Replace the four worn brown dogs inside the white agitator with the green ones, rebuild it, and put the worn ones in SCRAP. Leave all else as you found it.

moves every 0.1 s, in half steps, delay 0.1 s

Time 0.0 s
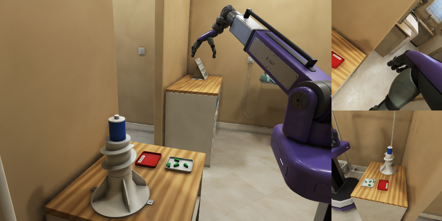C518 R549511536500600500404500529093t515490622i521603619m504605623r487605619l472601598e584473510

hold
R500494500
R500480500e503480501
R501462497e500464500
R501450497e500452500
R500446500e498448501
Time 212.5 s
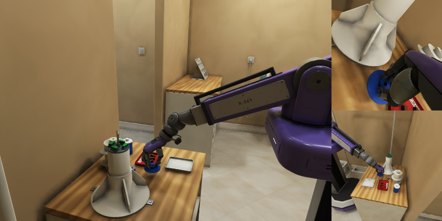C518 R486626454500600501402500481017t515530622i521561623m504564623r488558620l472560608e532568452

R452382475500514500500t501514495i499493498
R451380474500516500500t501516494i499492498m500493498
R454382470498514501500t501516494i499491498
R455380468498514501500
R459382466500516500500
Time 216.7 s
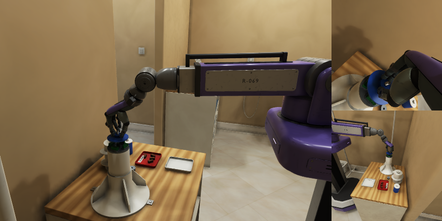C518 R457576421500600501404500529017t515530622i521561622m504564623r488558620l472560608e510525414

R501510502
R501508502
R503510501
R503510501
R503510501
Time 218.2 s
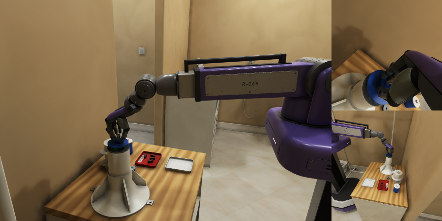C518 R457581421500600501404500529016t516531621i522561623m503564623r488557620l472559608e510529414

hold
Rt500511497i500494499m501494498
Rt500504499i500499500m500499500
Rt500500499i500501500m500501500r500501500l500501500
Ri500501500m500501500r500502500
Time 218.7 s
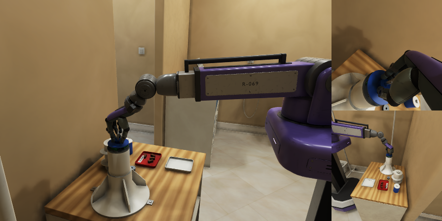C518 R457581421500600501404500529018t516530622i521562623m503564623r488556620l472558608e510529414

Rt500500499i500501500m500501499r500502500l500502500
Rt500499500i500501500m500501500r500502500l500502500
Rt500497500i500504500m500504500r500504500l500504500
Rt500493500i500508500m500506500r500509500l501507500
Rt499492500i500511500m501509500r500513500l499514500
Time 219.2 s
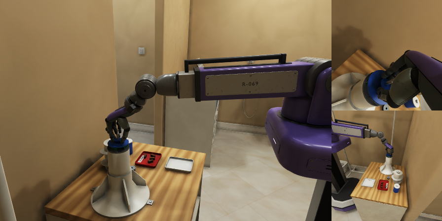C518 R457581421500600501404500529023t516527622i521565623m503567623r488560620l472562608e510529414

Ri500509500m501507500r500511500l500513500
Rr500509500l500510499
hold
R501492502r500503500
R503470501t500496500i500504500m500504499r500505500l500504499
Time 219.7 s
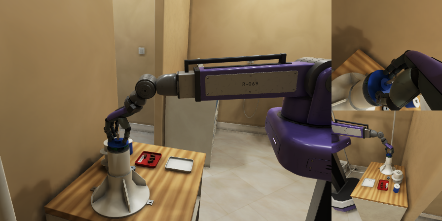C518 R457581421500600501404500529039t515520622i521575623m504575623r488575620l472577607e510529414

R503448501t500493500i500507500m500507499r500508500l500507498
R503434503t500490500i500510500m500510500r500510500l500509498
R501436508t500489501i500511500m500510501r500511500l500509497
R494452525t500488500i500511499m500511500r500511500l500509497
R485480546t500488500i500510498m500511500r500511500l500509497
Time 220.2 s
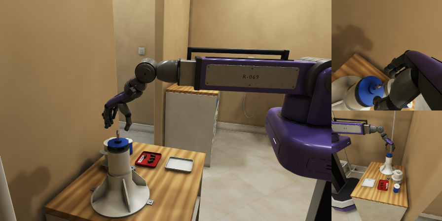C518 R457567423500600501404500529067t515507622i521589623m504589623r487590620l472589604e509517415

R476514570t500489500i500510498m500511500r500510500l499509496
R472542585t500489500i500510497m500511500r500507500l499508496
R470556594t500491500i500508498m500509500r500509499l500507496
R468564600l500504498
R467566602
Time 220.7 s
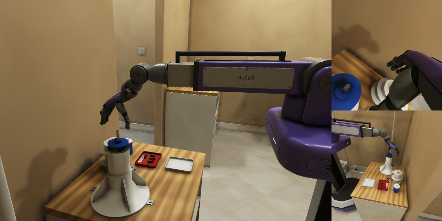C518 R449577445500600501404500529093t515491622i521603619m504604623r487604619l472601599e501526434

R467566602
R468564600498500501500
R470564594
R476560579
R484554557
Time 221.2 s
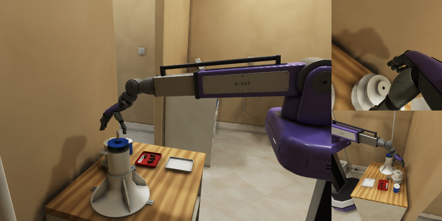C518 R441593468501600499404501529093t515490622i521603619m504605623r487606619l472601598e492538453

R491546530
R497536512
R501518502
hold
hold
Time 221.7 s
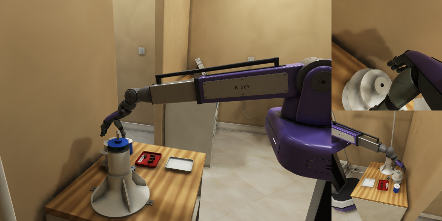C518 R439603474500600500404500529093t515490622i521603619m504605623r487606619l472601598e489547460

hold
hold
hold
R502498499
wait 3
R502510499
R502524499
R503532501
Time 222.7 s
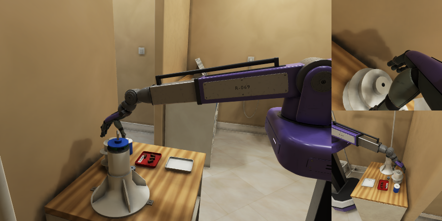C518 R439604474500600500404500529093t515490622i521603619m504605623r487606619l472601598e489548460

R504532500
R504530500
R503524501t500502500i500499501m500499500r500497500l500499501
R503514501t500505500i500496501m500495500r500494500l500497502
Rr500494500
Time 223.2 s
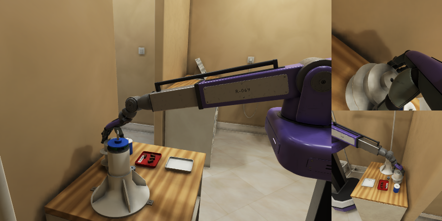C518 R439612474500600500404500529093t515490622i521603619m504604623r487604619l472601599e489555460

Rt500506500i500501500m500496500r500494500l500497502
Rt500506500m500496500r500494500l500496502
Rt500506500m500501500r500494500
Rt500506500r500494500l500497502
Rt500506500r500499500l500497501
Rt500507500l501497501
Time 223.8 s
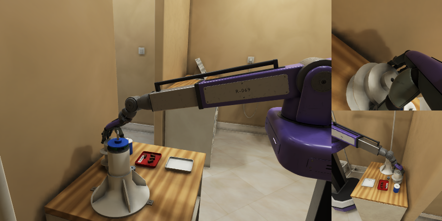C518 R439612474501600500404501529092t515495622i522603619m504602623r487594619l472594602e488555460

hold
Rt500506500l500501500
Rt500506500l500501500
hold
Rt500501500r500503501l500503499
Rt500515501i499493503m500495501r500502501
Rt501530499i499485504m500491501
R502500499t502541495i499480504m500488501r501495501
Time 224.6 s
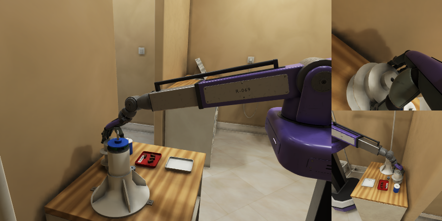C518 R439612474501600499404501529088t515499622i522603619m504602623r487598620l472595602e488555460

R502478499r501496501
R502448495t503540494i499480504m501487501
R508410479m501487500
R516386462m501486500
R521376453501500502500
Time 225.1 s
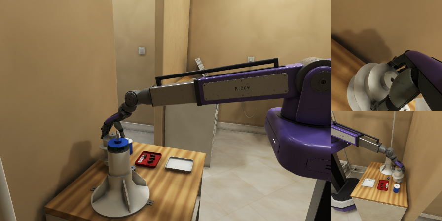C518 R439602472501600500404501529084t515502623i522601620m503601623r487597620l472596601e490547458

R521376449
R520376447
R520378447
R520380447
R520380447
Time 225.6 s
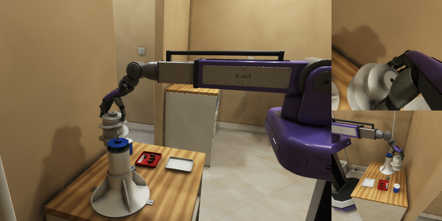C518 R445567457500600500404500529083t515502623i522601620m503600623r488596620l472596601e497515443

R520378443
R523384439
R525396434
R527412429
R532442414
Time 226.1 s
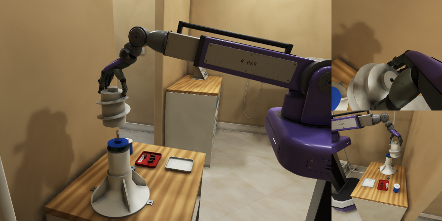C518 R451538441500600500404500529083t516502623i522601620m503600623r488596620l472596601e503492429

R536474403
R531512418
R522540446
R512560473
R505564491
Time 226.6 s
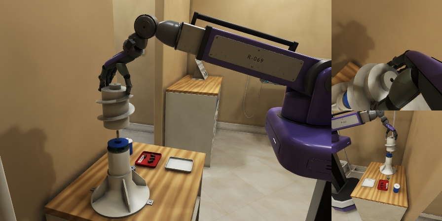C518 R457537422500600501404500529083t516502623i522601620m503600623r488596620l472596601e510493415

R501554502
R502540504
R503520503
hold
hold
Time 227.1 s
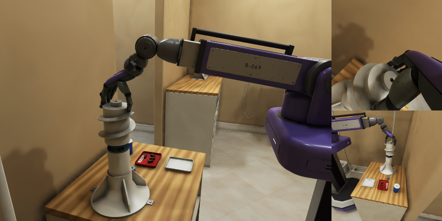C518 R458550421500600500404500529083t516502623i522601620m503600623r488596620l472596601e510504414

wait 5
R502498504
R502498504497500497500
R501500502
R501502502497500499500t501540493i498482504m502487501r499498500
R503506501
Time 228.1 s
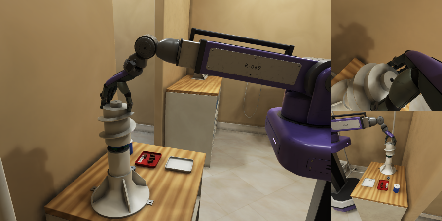C518 R458551421501600499404502529083t516502623i522601620m503600623r488596620l472596601e510504415

R503508501
R503508501
R501508502r501497500
R502508504
R503508503
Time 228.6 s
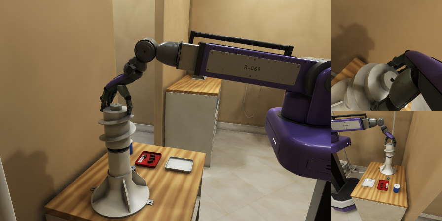C518 R458554421501600498404502529084t515502623i522601620m504601623r487596620l472596601e510507415

R503508501r500496500
R503508501
R503508501
R503508501t502540493r501499500
hold
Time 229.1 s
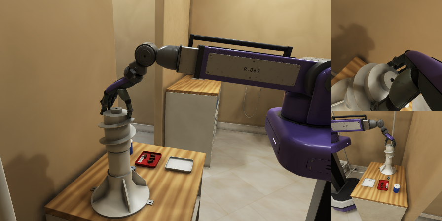C518 R458557421501600498404502529084t515502623i522601620m504600623r486595619l472596601e510509415

R503500501
hold
hold
R501518502
R501542502
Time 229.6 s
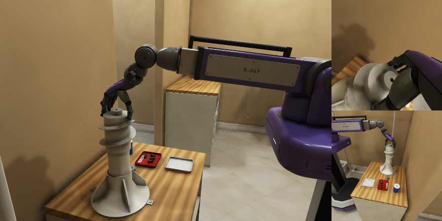C518 R458558421501600498404502529084t515502623i522601620m504601623r487596619l472596601e510510415

R501556502
R503558501
R502548499
R502536499
R501526502
